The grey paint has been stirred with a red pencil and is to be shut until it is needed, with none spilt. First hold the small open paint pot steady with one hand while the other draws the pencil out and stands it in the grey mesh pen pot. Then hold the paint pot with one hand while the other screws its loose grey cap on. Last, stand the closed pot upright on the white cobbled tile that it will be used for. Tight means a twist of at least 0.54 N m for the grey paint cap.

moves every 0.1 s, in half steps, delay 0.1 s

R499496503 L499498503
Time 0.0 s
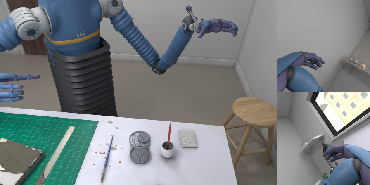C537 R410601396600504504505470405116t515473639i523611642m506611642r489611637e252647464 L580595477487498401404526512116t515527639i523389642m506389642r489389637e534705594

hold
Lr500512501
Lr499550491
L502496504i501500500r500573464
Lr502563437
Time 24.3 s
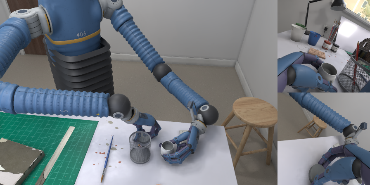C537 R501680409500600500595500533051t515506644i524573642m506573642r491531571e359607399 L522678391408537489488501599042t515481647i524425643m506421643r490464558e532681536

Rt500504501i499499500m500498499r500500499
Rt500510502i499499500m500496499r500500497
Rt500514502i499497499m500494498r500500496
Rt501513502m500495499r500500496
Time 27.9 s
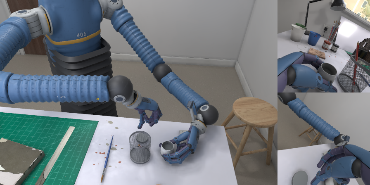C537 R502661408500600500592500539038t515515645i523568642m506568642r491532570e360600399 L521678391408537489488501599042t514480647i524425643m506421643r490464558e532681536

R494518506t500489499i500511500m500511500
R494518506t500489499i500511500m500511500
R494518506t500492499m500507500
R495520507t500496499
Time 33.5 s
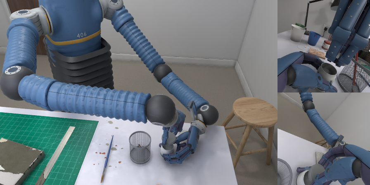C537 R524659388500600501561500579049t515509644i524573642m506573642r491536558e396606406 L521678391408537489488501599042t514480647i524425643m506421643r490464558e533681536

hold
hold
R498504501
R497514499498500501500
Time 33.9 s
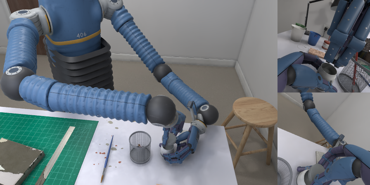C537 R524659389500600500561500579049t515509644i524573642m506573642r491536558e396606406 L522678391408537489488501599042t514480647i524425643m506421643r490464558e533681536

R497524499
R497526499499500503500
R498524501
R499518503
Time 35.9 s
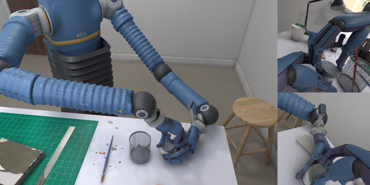C537 R523668388499600501599502489049t515508644i524573642m507572642r491536558e381593402 L522678391408537489488501599042t514480647i524425643m506421643r490464558e532681536

R498504501499566498500e514466506
R497504499498570501500
R499504498498574501500
R500504500498578501500
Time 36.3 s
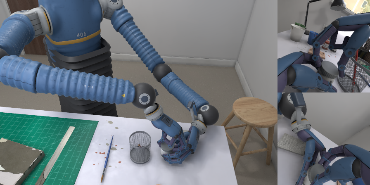C537 R523668388500600501582501442049t515508644i524572642m507572642r491536558e383585404 L521678391408537489489500599042t514480647i524425643m506421643r490464558e532681535

R498504501500584500500e551494514
R498504501498586501500
R498504501498588501500e573498522
R498504501498588501500
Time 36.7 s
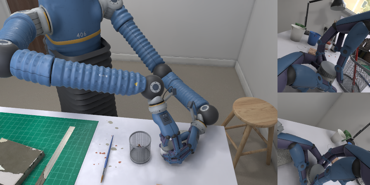C537 R523668388501600502541502409049t515508644i524572642m507572642r491536558e391583406 L521678391408537489488501599042t513480647i524425643m506421643r490464558e532681536

R498502501496588502500e580512527
R498504501497586504500
R498504501499582503500e575520530
R497502499498568501500 Lt505463495i497525493
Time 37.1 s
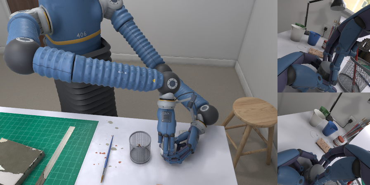C537 R524668388501600502479502402049t514508644i524572642m507572642r491536558e405583411 L521678391408537489488501599042t513480647i524425643m506421643r490464558e532681536

R497502499498548501500t503518502m499494498
R496502500499528503500
hold
hold
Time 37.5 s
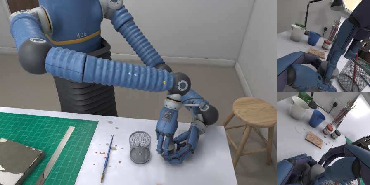C537 R524668388501600501451501413049t515508644i524572642m506572642r491536558e413586414 L522678391408537489488501599042t513480647i524425643m506420644r490464558e532681536

hold
R497502499t501509501i499497499m500497499
R498502501t499500500i500499500m500499500
Rt500499500i500501500m500501500
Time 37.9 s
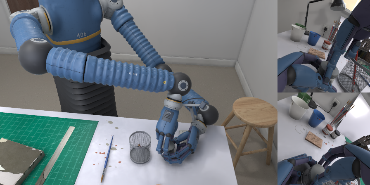C537 R524668388501600501450501413050t515507644i524572642m506572642r491536558e414586414 L522678391408537489488501599042t513480647i524425643m506420644r490464558e532681536

hold
Rt501500500i500501500m500501500 Lt506462495i497526492m499527490
Rt501499500i500501500m500501500
Rt501495500i500506500m500506500r500500501
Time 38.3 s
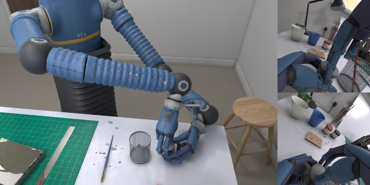C537 R524668388501600501450501413053t515505644i524574642m506573642r491536558e414586414 L522678391408537489488501599043t514481647i524425643m506421644r490464558e532681536

Rt500492499i500509500m500508500r500498505
Rt500492499i500507500r500498506
Rt500493498r500498506
Rt500494498r500498506
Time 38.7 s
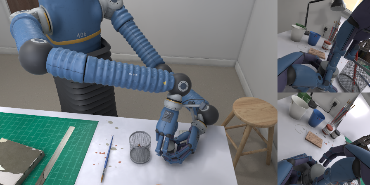C537 R523669388501600501450501413068t515499643i524582642m506581642r491534564e414586414 L522678391408537489488501599043t515481647i524424643m506421644r490464558e532681536

R498494501r500498506
R498492501499496498500r500498505
R499492503499488498500t501499500
R498490501500468500500t500502500e490494494
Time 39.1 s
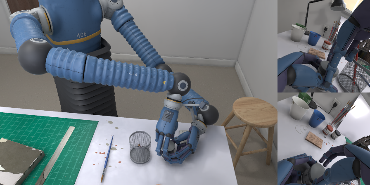C537 R524668388501600501454501411071t515496642i524582642m506581642r491532570e413585414 L522678391408537489488501599043t516481647i524424643m506421644r490464558e532681536

R500488500501444502500t500504501e468486488
R498486501500426500500t500505501e450488479
R496488502500416500500e439492476 Lt502462495
R496488500500410500500e429496474
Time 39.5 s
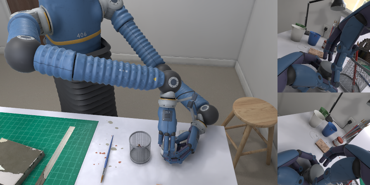C537 R524666388499600501502501400066t515500643i524582642m506581642r491531570e402581410 L522678391408537489488501599043t516481647i524424643m506421643r490464558e532681536

R498492501500408500500e432508475
R498498501502406499500e432522475
R500494500501406497500
R498496501501412497500e450524484
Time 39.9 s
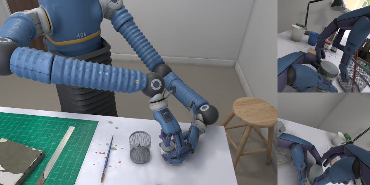C537 R524665388498600500566501425066t515501643i524582642m506581642r491531570e387582405 L522678391408537489488501599044t515482647i524424643m506421643r490464558e533681536

R498498501501422497500e472516490
R500494500501428497500
R498498501502430499500e486540491 L501498502
R500498500502432499500 Lt501461495
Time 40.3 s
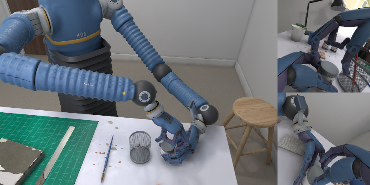C537 R523666388499600499594501465066t515501643i524582642m506581642r491531570e382584403 L522678391408537489488501599044t515482647i524424643m506421643r490464558e532681536

R501496502502434499500e502588492
R499498503502432499500e506622494 L499498503
R498498501502428499500e524634503
R499498498500422500500e544622515
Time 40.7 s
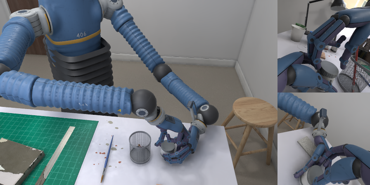C537 R523665388499600499599501515066t515501643i524582642m506581642r491531570e380600402 L522678391408537489488501599045t514482646i524424643m506421644r490464558e533681536

R498498501500414500500
R499502503500408500500
R502504504500406500500
R502508504498410501500e608506535
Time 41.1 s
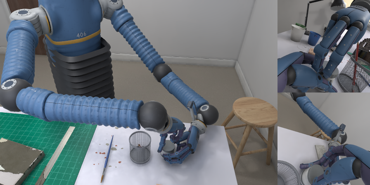C537 R523666388501600500570500571066t515501643i524582642m506581642r491531570e390617405 L522678391408538489488501599045t514482646i524425643m506421644r490464558e532681536

R502510504499414503500e609488541
R499506503499432503500m501501500e590478536
R499500503498454501500 L498498501
R498498501496474502500
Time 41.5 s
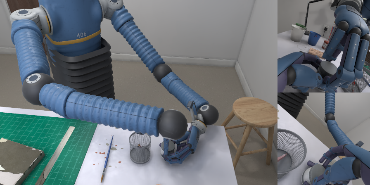C537 R523668388501600501522499598066t515501643i524582642m506581642r491531570e408616411 L522678391408537489488501599045t513482646i524425643m506420644r490464558e532681536

hold
hold
R498496501500500500500 Lt504460496m500527490
hold
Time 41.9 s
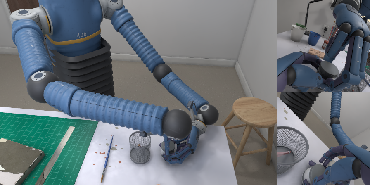C537 R524669388500600500514500599066t515501643i524582642m507582642r491531570e412615413 L522678391408537489488501599044t513482646i524425643m506421644r490464558e532681536

Ri500499500
Rt500504500i500496500m500496500
Rt500505501i500495500 L499496503i496527491
Rt500505501i500495500m500495501
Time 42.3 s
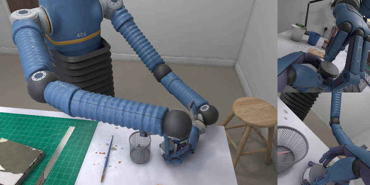C537 R524669388500600500514500599060t515504643i524579642m507579642r491531570e412615413 L522678391408537489488501599041t514479647i524425643m507421643r490464558e532681536

Rt500505501i500495500m500495501
Rt500499500i500495500m500495500
Rt500499500i500495500m500494500
Ri500495500m500498500
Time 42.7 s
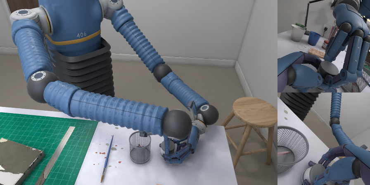C537 R523669388501600500514500599054t515505644i524573642m507574642r491531570e412615413 L522678391408537489488501599041t514479647i524424643m506421643r490464558e532681536

Rt500510502i499496499m499495499
Rt501527503i498489497m499489496r500501497
Rt502544500i497482494m499481492r500500496 L498498501
Rt502545499i498480494m500480492r500500496
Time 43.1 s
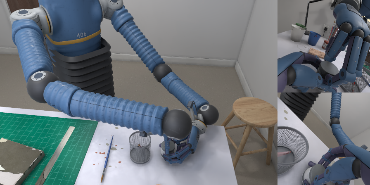C537 R523668388500600500514500599048t515509645i523572642m506572642r491532568e412615413 L522678391408537489488501599041t514479647i524425643m506421643r490464558e532681536

Rt502544498i498479493m500479492r500501496
Rr500501496
hold
R499500503500502500500r500501497
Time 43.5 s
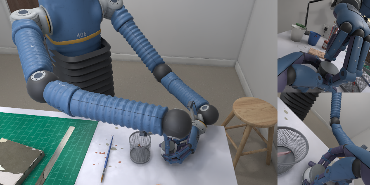C537 R523668388500600499515501599047t514509645i524571642m506572642r491533563e412615413 L522678391408537489488501599041t514479647i524425643m506421643r490464558e532681536

R499500503500504500500r500501497
R499500503500518500500
R499500503503538501500r500501497
R499500503502558499500e450514479
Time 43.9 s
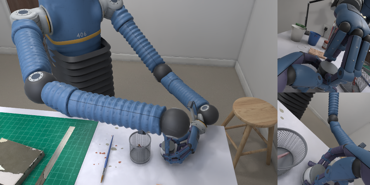C537 R523668388500600499529501596047t513509645i524571642m507572642r491534560e408616411 L522678391408537489488501599041t514479647i524425643m506421643r490464558e532681536

R498500501502574499500
R498500501502584499500t506543499i497480494r500501499
R498502501501586497500e426502476
R500502500501586497500
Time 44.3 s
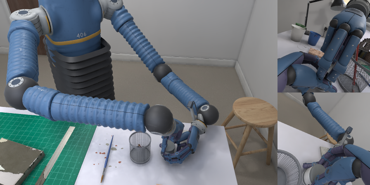C537 R523668388499600499576502565047t514510645i524571642m507572642r491535558e391616405 L522678391408537489489500599041t514479647i524425643m506421643r490464558e532681536

R500500500501586497500
R499502503501582497500e454472486 L499498503
R499502503499578498500
R501502502499572498500
